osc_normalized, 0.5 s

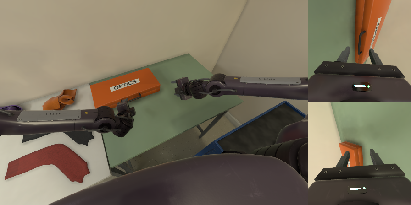R 549 -271 117, 72 13 -68, -67 -12 -73, 63. L 513 19 97, 82 -13 -56, 57 10 81, 60. Base. Head -16 54. Camera 126 -21 640, 56 -16 -82, -27 -96 0

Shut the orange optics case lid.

[-0.051, -0.034, 0.084, -0.015, 0.029, 0.000, -0.70, -0.256, 0.160, 0.207, 0.009, 0.153, 0.051, -0.70, 0.000, 0.000, 0.000, 0.000, 0.000]
